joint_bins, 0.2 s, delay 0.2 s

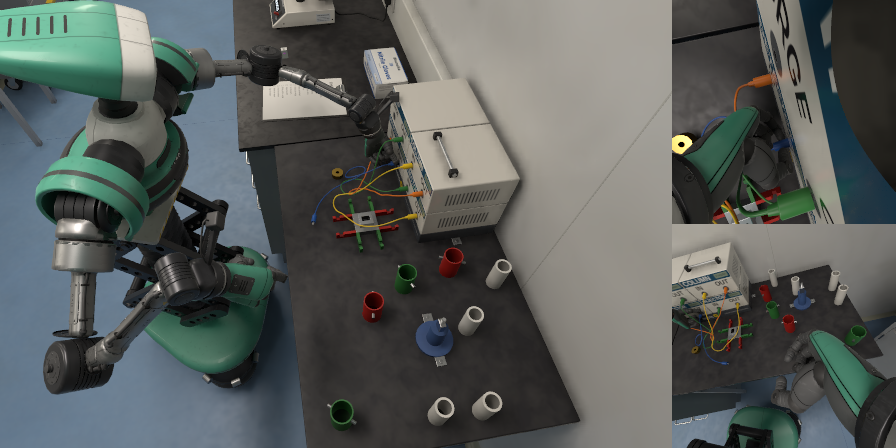R joints 9 60 31 128 92 -93 60, 390 -272 269, -11 67 -73, 94 -16 -30, 14, tips 17 27 106, 17 67 108, 7 44 74, -10 40 66, -21 40 59. L joints 75 42 -71 77 63 -67 160, 681 217 60, 64 -53 -56, 18 -60 78, 4, tips 15 -34 105, 18 -62 108, 7 -45 62, -10 -44 56, -22 -42 51. Torso joints 229. Base. Camera 585 -685 1016, -6 58 -82, 100 9 -1

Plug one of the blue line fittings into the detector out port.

128 128 128 128 128 128 128 36 128 128 128 128 128 128 128 128 128 128 128 128 128 128 128 127 131 128 133 128 127 129 35 128 129 128 127 126 128 128 128 130 128 129 129 129 130 132 128 128 128 128
